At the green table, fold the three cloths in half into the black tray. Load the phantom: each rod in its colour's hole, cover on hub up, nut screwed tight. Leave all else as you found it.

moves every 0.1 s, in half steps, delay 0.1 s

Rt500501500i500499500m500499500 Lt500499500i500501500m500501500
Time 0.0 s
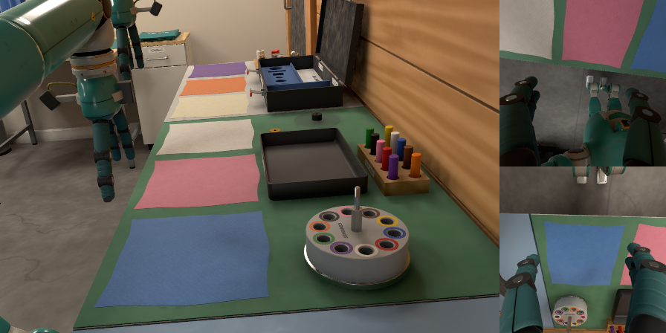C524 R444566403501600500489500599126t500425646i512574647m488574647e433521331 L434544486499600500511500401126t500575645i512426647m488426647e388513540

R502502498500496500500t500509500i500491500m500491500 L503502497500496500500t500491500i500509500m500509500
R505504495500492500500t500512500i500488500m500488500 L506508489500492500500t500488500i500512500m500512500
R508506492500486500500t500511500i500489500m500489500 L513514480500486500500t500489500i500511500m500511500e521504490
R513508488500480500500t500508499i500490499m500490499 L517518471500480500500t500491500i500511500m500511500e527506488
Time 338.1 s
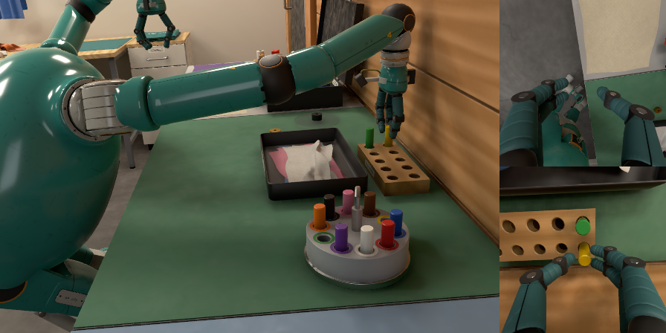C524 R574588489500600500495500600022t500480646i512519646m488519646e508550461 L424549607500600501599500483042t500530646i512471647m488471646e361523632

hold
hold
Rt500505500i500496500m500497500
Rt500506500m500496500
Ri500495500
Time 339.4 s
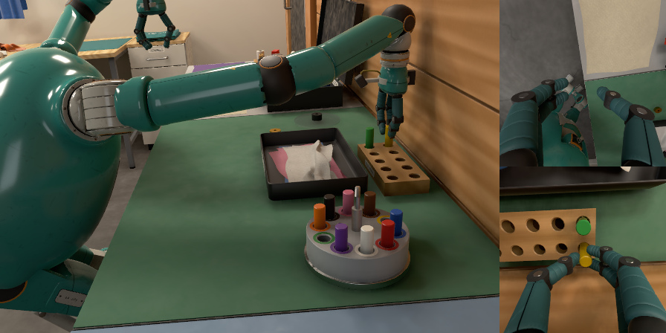C524 R574589489500600500495500600008t500489645i512514647m488514646e508550461 L424549607500600501599500483042t500530646i512471647m488471646e361523632

Rt500509496i500492497m500493497
hold
hold
R500494500
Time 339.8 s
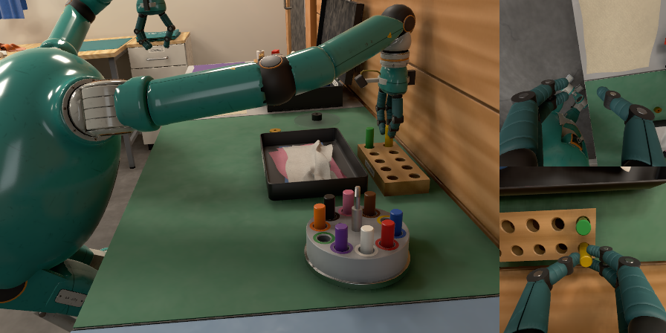C524 R574589489500600500495500600008t500489645i512514647m488514646e508550461 L424549607500600501599500483042t500530646i512471647m488471646e361523632

R500488500
R500482500
R500478500
R500472500
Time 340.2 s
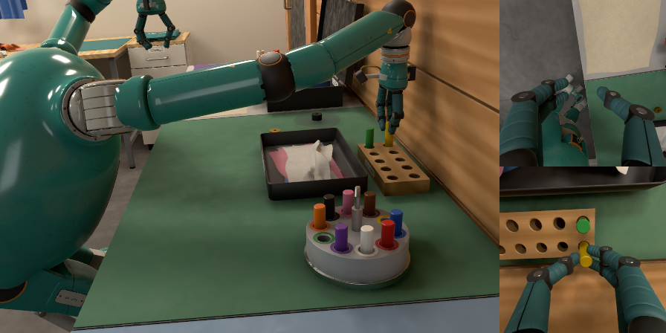C524 R574585489500600500495500600008t500489645i512514647m488514646e508548462 L424549607500600501599500483042t500530646i512471647m488471646e361523632

R498468498
R496466489
R495466476
R494464462
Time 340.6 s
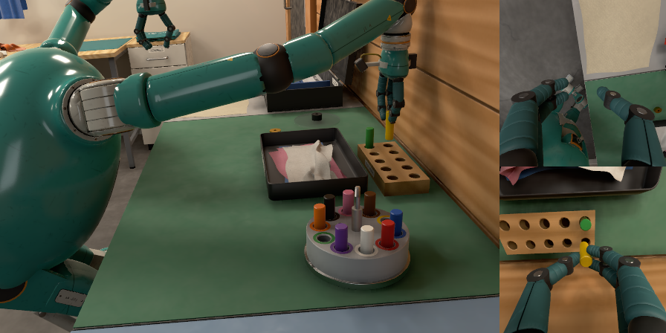C524 R574579487500600500495500600008t500489645i512514647m488514646e507545463 L424549607500600501599500483042t500530646i512471647m488471646e361523632

R490466451
R487474440500508500500e493488439
R484484431500518500500e493496431
R484490425500522500500e491502430
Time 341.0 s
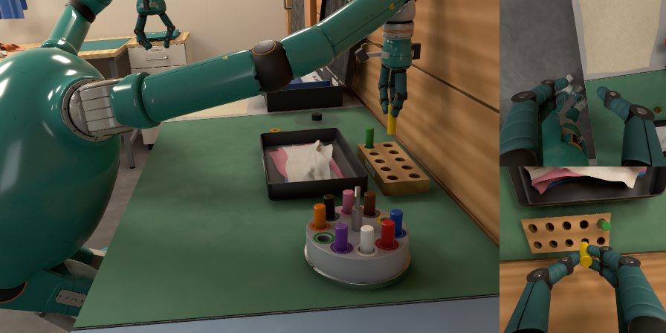C524 R571572476501600500500500600008t500489645i512514647m488514646e506542454 L424549607500600500599500483042t500530646i512471647m488471646e361523632

R484492425500522500500
R484494425502522500500
R484494425502522500500
R484494425502522500500
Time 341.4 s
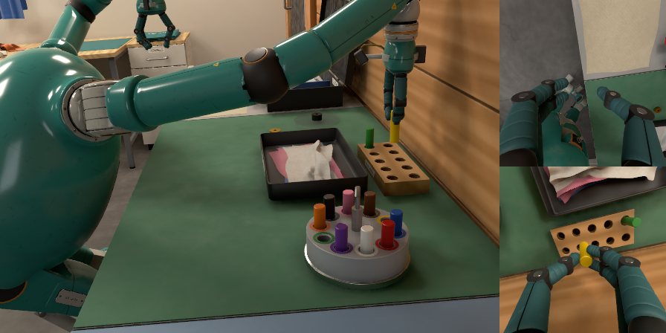C524 R567570457501600501519499598008t500489645i512514647m488514646e502542435 L424549607500600500599500483042t500530646i512471647m488471646e361523632

R486494425500522500500
R486496425500522500500
R484496425500524500500
R484494425502524500500
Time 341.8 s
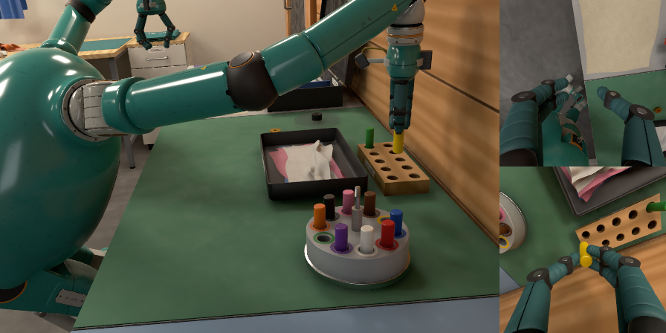C524 R563569440501600501536499593008t500489645i512514647m488514646e496541424 L424549607500600500599500483042t500530646i512471647m488471646e361523632

R484494425502522500500
R484494425500522500500
R483494427500522500500
R481496428500520498500
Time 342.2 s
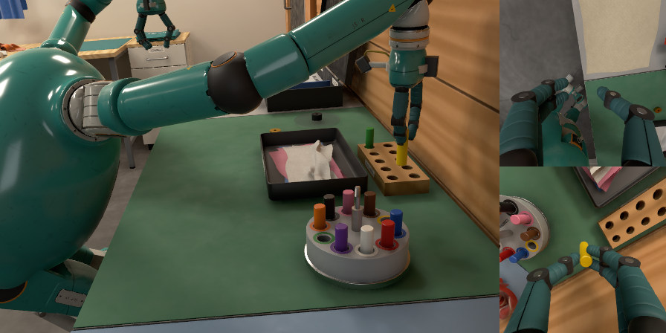C524 R560568426501600502550498587008t500489645i512514647m488514646e492540418 L424549607500600500599500483042t500530646i512471647m488471646e361523632

R476498431500520498500
R473498437500518500500
R471500445500512500500
R468500448500510500500
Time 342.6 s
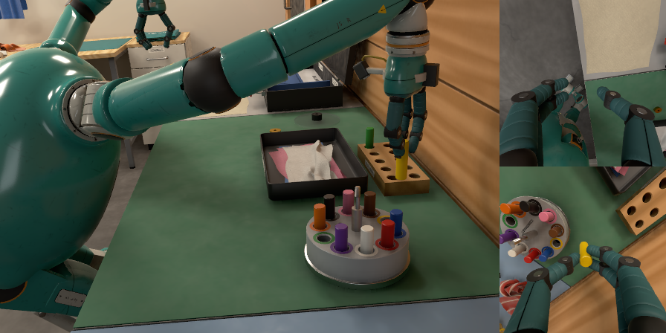C524 R554568410503600502562497578008t500489645i512514647m488514646e482535408 L424549607500600500599500483042t500530646i512471647m488471646e361523632

R468500448500512500500
R470504450500512500500e465490474
R473510457500510502500e470492479
R485520476
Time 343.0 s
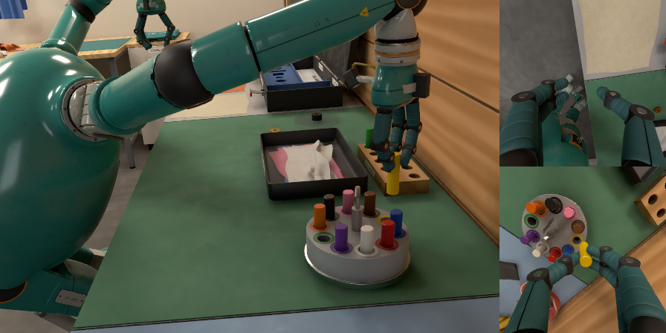C524 R548569400503600502568497573008t500489645i512514647m488514646e476532404 L424549607500600500599500483042t500530646i512471647m488471646e361523632

R494526490
R500528500
R500526500
R500520500
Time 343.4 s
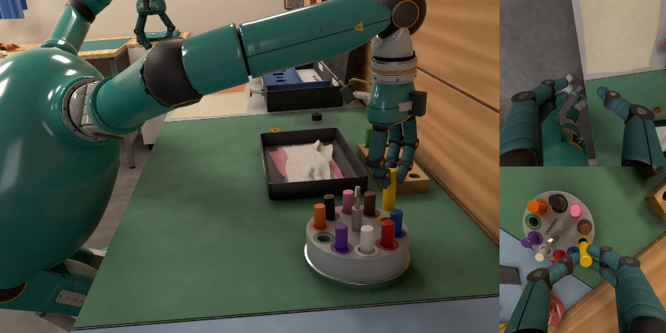C524 R546574398502600502569498573008t500489645i512514647m488514646e473531402 L424549607500600501599500483042t500530646i512471647m488471646e361523632

R500512500
R500506500
hold
hold
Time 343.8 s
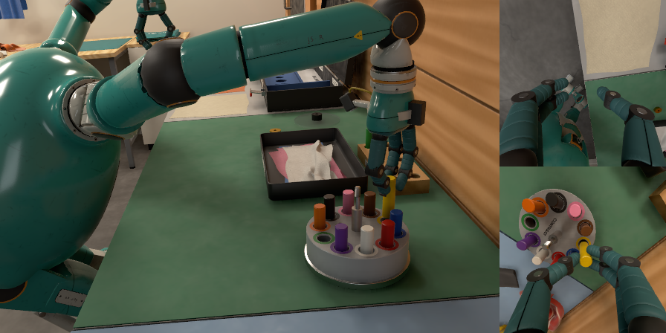C524 R546577398502600502569497573008t500489645i512514647m488514646e472531401 L424549607500600501599500483042t500530646i512471647m488471646e361523632

hold
R500502500500500498500
R500506498
R500506498502500500500
R500506498
R500508498
